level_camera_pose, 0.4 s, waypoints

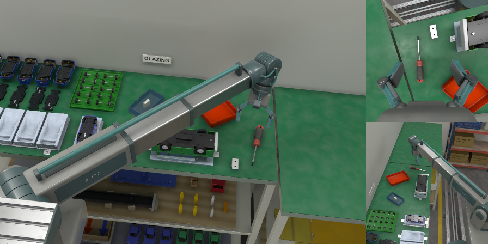R 312 1194 1076, -9 94 -33, -97 0 26, 96. Base. Camera 1337, 4 74 67, 100 -5 0
R578799519491594467403500526096 B500500500

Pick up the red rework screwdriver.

R583808526491593465404500526057
